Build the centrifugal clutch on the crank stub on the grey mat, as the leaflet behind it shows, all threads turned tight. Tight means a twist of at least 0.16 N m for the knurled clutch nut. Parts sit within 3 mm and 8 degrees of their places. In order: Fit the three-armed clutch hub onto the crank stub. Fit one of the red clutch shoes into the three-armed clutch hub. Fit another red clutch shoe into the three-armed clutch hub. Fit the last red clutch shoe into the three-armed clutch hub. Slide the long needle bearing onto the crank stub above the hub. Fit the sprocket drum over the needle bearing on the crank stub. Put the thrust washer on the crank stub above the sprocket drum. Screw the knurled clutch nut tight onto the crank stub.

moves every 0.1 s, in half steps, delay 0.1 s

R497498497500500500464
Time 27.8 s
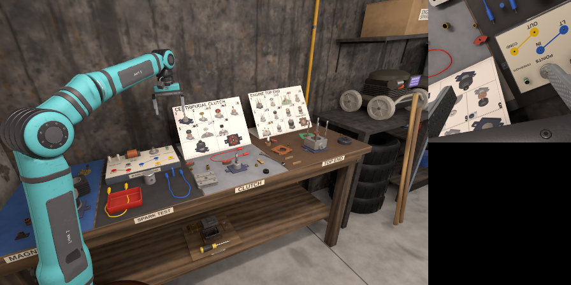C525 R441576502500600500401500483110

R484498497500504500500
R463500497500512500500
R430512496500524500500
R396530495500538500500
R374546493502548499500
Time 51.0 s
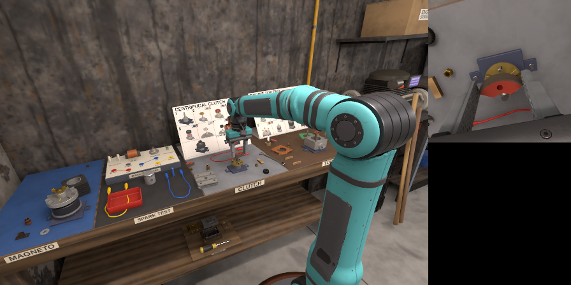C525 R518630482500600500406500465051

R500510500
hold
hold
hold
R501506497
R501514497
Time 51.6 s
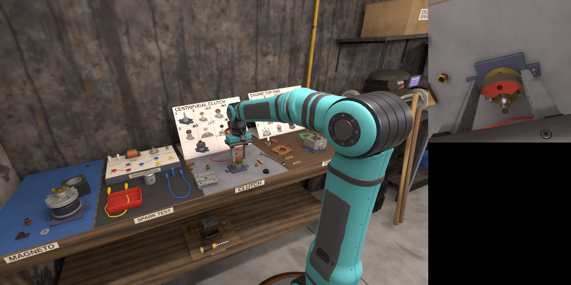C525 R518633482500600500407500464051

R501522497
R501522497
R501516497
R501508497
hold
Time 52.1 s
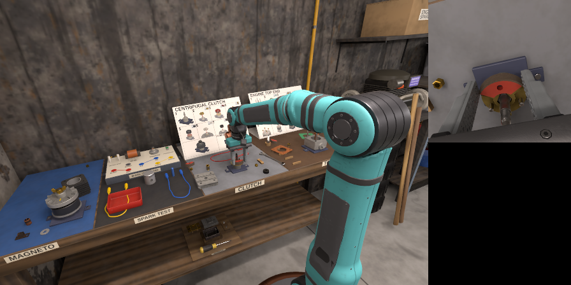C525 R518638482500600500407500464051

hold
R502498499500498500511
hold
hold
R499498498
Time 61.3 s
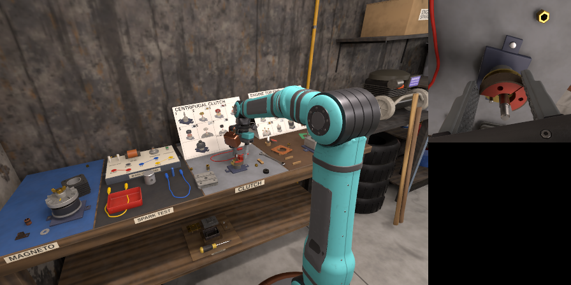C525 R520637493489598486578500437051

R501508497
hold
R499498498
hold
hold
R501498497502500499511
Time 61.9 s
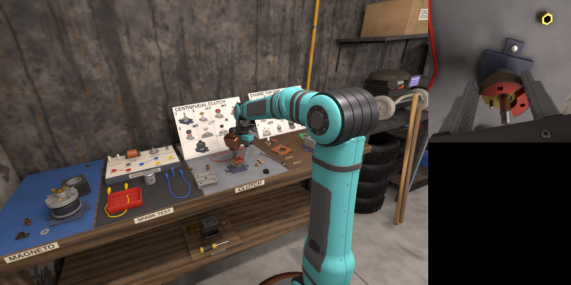C525 R520638493489598486577500437051

hold
hold
hold
R500490500
R502476499
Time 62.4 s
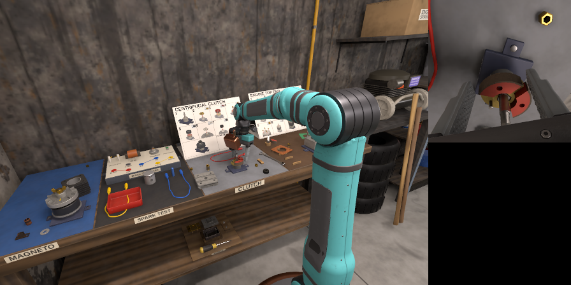C525 R520638493489599487577500437062

R510464509
R525460527
R548464555
R571468583503504497500
R586472603504508494500
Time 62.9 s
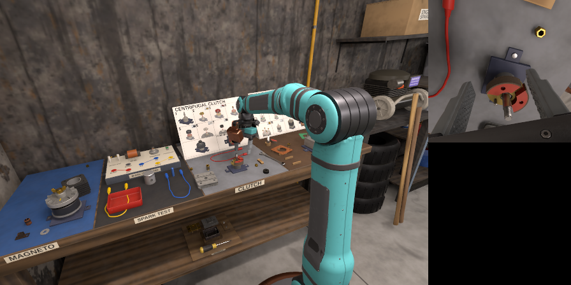C525 R527630502489599487577500436062

R594476613508510493500
R597480614508512493500
R597482614510512492500
R596482616507512491500
R596484616507512491500
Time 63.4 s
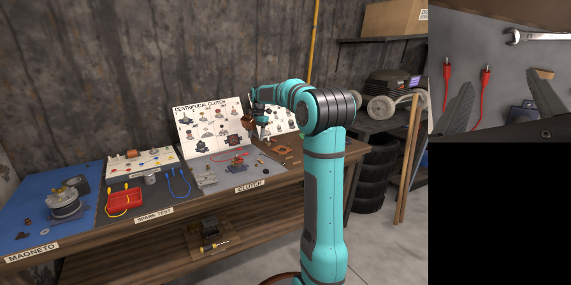C525 R549625529493600494571500430062

R596488618507512491500
R596492616509510490500
R593504604508510493500
R591520582506508494500
R576540551
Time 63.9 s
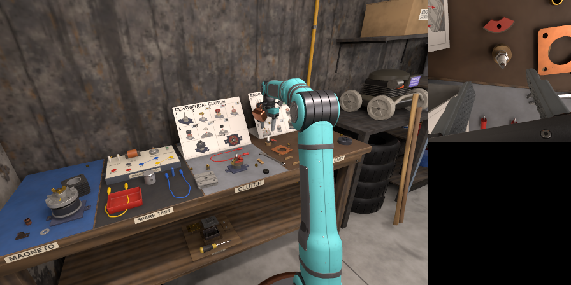C525 R571626554498600499565500424062

R551558522503502497500
R523556504
R508538497
hold
hold
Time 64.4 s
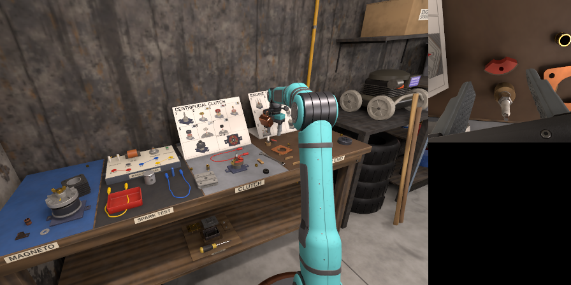C525 R578636557500600500564500423062

R497498499
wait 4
R497498497
hold
hold
R499496498
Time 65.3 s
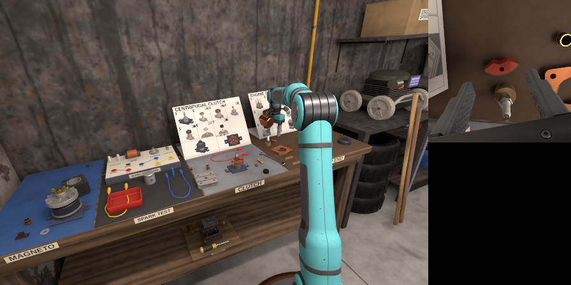C525 R577636557500600500564500423062

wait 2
R500522494500502500500
R501546491500506500500
R502558493
R499548496
R499530498
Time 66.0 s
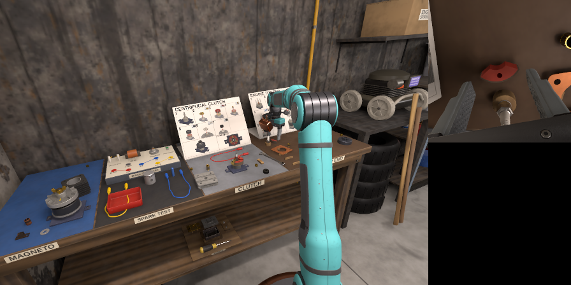C525 R578644556500600500562500422062

hold
R499502498
hold
hold
R499496498502500499486
hold
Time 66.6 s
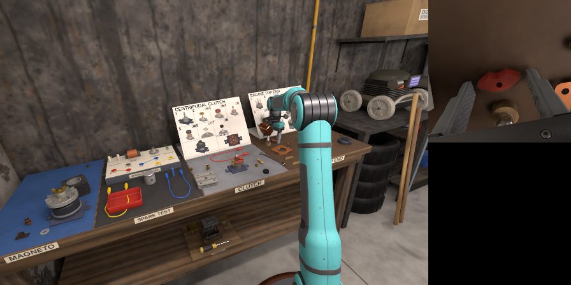C525 R578647556500600500562500422061

hold
hold
R499488498
R499470498
R508442497500502500500
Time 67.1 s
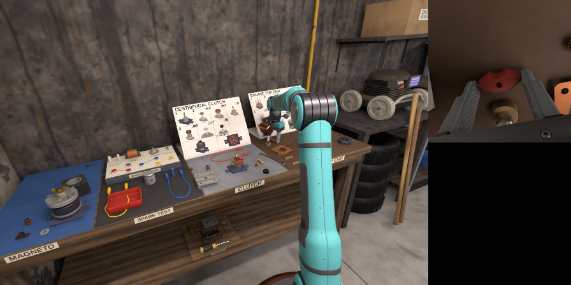C525 R578646556500600500562500422051

R521410494500504500500
R523396487500508500500
R510398475500516500500
R471418462500524500500
R425442451500530500500
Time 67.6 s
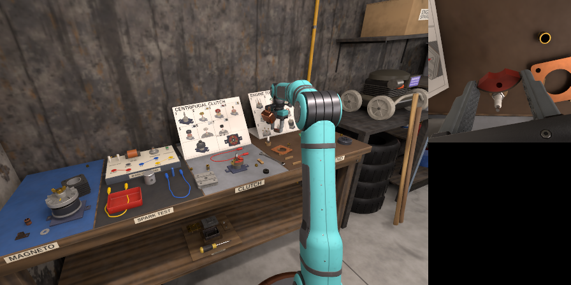C525 R580625553500600500554501416051

R386464444500534500500
R367480440500538500500
R365490438500540500500
R363494439500542500500
R364498437500542500500
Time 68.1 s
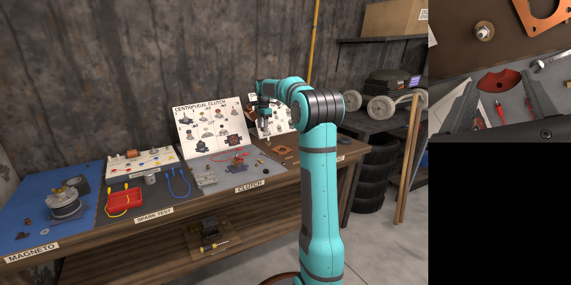C525 R551620539501600501527500404051

R365502434498542501500
R368502431499540503500
R371504426501538502500
R378506417501536502500
R385508406501532502500
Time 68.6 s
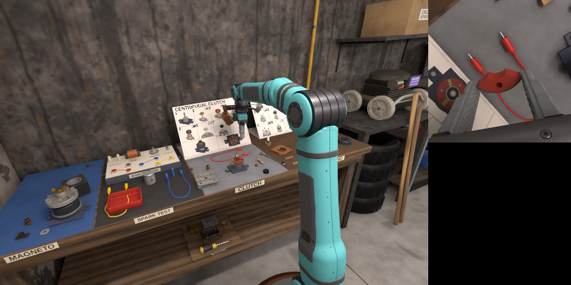C525 R521622523501600500495500400051

R405512392499524503500
R431514376
R466520372
R497526382
R515532412
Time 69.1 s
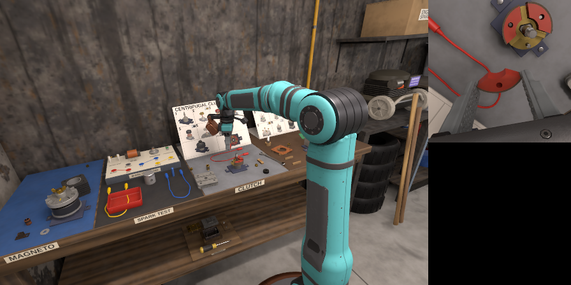C525 R507626496500600500484500401051

R518538444
R511536472
R507524489500500500500
hold
hold
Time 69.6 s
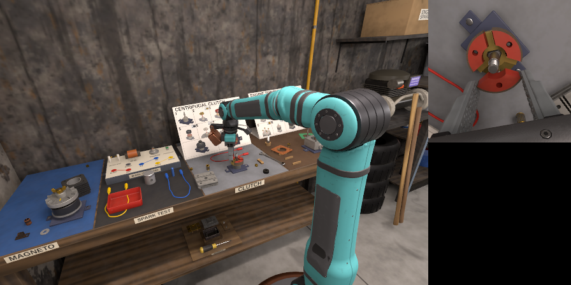C525 R510633489500600500484500401051

hold
hold
hold
R502498499
R504498499
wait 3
R502506499
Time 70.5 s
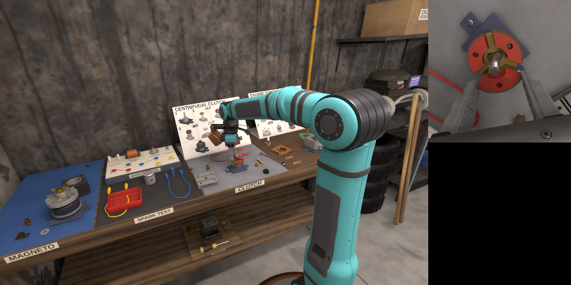C525 R510633489500600500484500401051

R502514499
R502522499
R501522497
R501516497
R501508497
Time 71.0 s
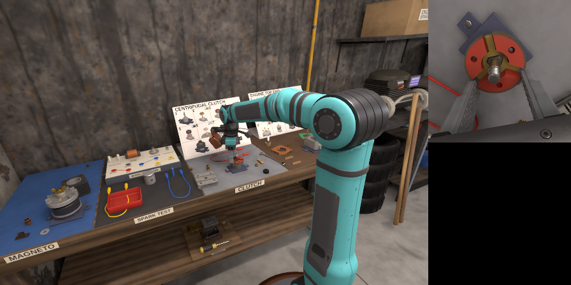C525 R510638489500600500484500401051

hold
hold
R502498499500500500511
hold
hold
hold
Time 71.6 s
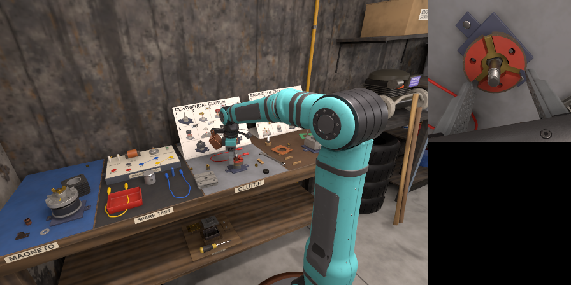C525 R510638489500600500484500401062

R501496497
R501484497
R497468499
R485452499500504500500
R464446500500510500500
R429448503500522500500
